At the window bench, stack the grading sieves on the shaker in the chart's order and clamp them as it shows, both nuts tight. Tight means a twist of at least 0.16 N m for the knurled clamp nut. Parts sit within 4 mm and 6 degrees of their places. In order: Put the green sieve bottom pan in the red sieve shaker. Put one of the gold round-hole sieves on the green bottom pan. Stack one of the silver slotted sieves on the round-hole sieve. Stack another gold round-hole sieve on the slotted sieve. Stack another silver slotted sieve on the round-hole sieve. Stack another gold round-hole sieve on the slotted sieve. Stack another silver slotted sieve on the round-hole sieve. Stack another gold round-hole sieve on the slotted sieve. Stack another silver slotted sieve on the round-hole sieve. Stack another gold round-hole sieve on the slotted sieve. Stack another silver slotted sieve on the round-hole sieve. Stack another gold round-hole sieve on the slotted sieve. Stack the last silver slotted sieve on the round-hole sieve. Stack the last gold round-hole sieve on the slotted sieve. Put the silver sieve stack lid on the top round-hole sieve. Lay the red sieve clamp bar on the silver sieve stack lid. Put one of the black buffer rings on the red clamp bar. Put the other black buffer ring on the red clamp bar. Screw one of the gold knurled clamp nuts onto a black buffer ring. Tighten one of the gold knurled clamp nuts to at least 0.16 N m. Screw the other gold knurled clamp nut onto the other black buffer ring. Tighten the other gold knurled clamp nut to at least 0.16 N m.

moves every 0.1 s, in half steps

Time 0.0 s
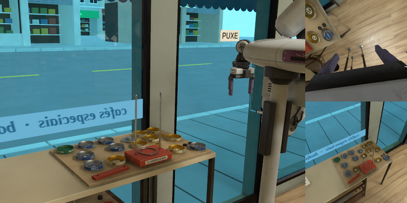C512 R611577643500600501591500541110e682548595

hold
R480498496498500500500
R449494488494502502500
R407488474490502505500
R372482459486504505460
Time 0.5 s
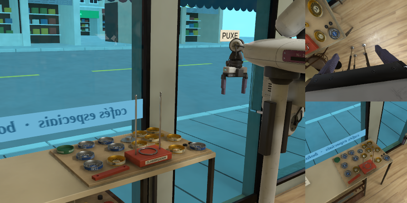C512 R598575639497600496592504540110e677546599

R355476442482504504460e406462554
R352472430480506502460e398456547
R359470418480504500500e397458537
R367468405480504500500e391484545
R377464394480504498460e391494541
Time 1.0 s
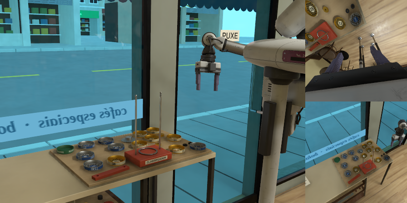C512 R562567618497598479593510535076e651537611

R386462385477504494460e385506542
R397458378477502492460e386496526
R407454369477500490466e383504522
R422448362479500488500e384498510
R434444357477498488500e384504504
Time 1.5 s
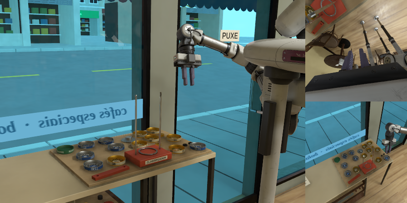C512 R539556585506592461595507532020e621537618

R451436354477498484500e387504494
R465430352476496482500e387506488
R484422353476494480500e388506479
R500414354474490476500e391506471
R519404364474488472500e396506463
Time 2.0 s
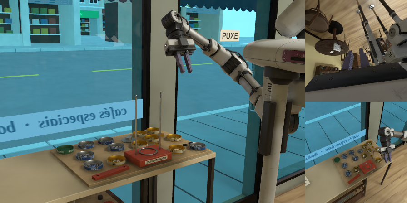C512 R534536548525579444593497537020e592538613

R536392375471484470500e400506458
R557380395471478466500e402514454
R573368418469472461500e401520448
R582362455468466459500e411522447
R586362497470460458500e421524448
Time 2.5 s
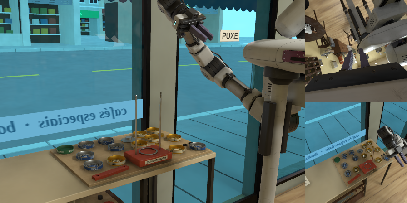C512 R550504527560550438578481560020e567541600

R582372543471456460500e430530454
R571386582471452462500e438536459
R552408620473448466500e449538466
R537428649473444470500e449542466
R520454667474444478500e444550457
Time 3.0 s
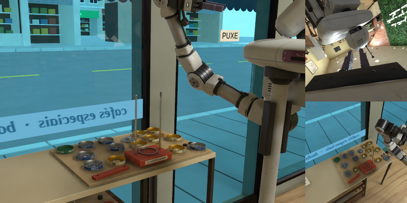C512 R565479554592516465538481591020e552548590

R505480676477444484500e448550456
R491508677479444492500e452546450
R481530676480444498500e458540451
R472552669480444506500e461534447
R467570661481446514500e465524445
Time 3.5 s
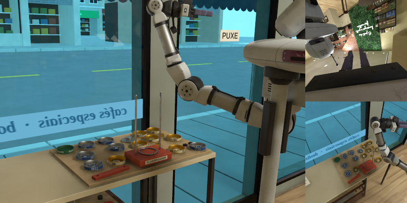C512 R560485597599512510491497600020e541559578

R462588650482448526500e466510429
R459602636481450536500e469492418
R455610614480454544500e477474414
R456614592480460550500e487462417
R452614570478468554500e498450424
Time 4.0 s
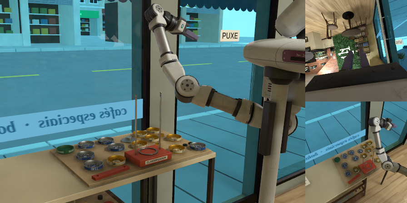C512 R549512627578547540453502588020e535556558

R450610550477474558500e505452443
R446606531475480560500e507462465
R445602515473484560500e509462469
R438596497469488559500e513458467
R432590480465492557500e514460471
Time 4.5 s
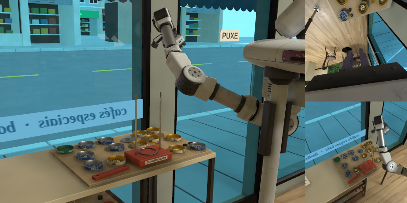C512 R534538631537587532442495581020e536546547

R427586462460494554500e508476479
R424582450458498552500e508480477
R429568446462498543500e510478475
R443548449469500533500e512474475
R465528463480500520500e509480483
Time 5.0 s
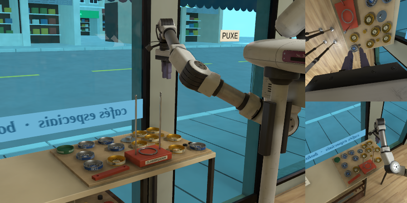C512 R517556618502600502442499581020e539540541

hold
R498502498
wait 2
R500500500498500500500
hold
B501504502
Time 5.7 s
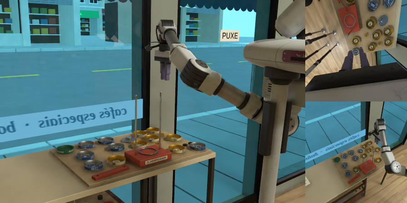C512 R516556617500600500442500581020e539539540

B504510505
B507517509
B509523512
B511529515
B513534517
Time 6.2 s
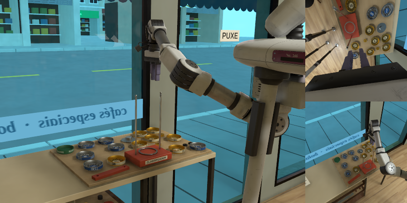C512 R502556613500600499439500579020e528539536

B515538519
B516541521
B517543522
B517544523
B516544523
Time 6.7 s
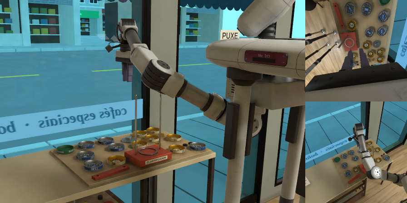C512 R470556600500600500434500575020e502539526

B516542522
B515540520
B514537519
B513533517
B511527514
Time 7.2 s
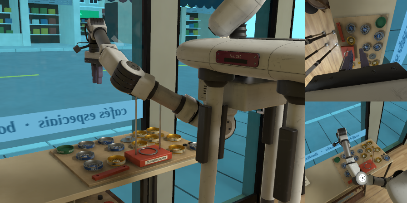C512 R441556586500600500428500570020e478539514

B508521511
B506515508
B503508504
hold
hold
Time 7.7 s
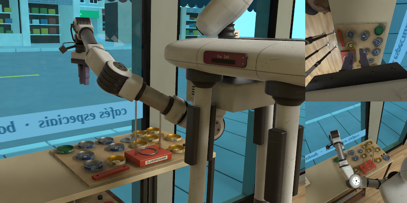C512 R431556580500600500427500568020e470539510

hold
hold
hold
R489530513500502500500
R478560526500506500500
